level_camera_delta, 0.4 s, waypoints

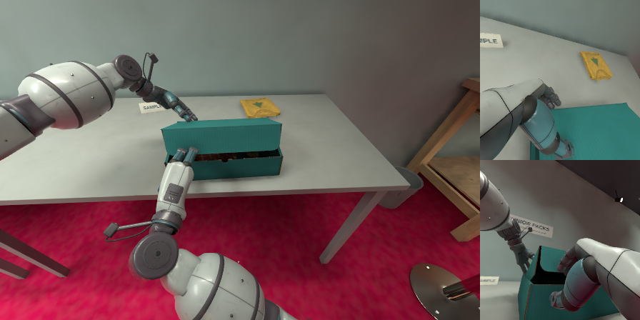R -171 385 399, -12 43 89, 40 -80 44, 50, tips 21 23 153, 30 93 155, 6 94 154. L -197 373 658, 73 60 -33, 5 -53 -85, 90, tips 22 -3 153, 30 -113 154, 6 -114 155. Base. Head -5 42. Camera 491, 0 67 74, 100 0 0

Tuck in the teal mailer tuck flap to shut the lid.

R499504512500500500501t500500500i500501499m500500500 L500501500500500500498t500500500i500500500m500502500 B500500500 E499499
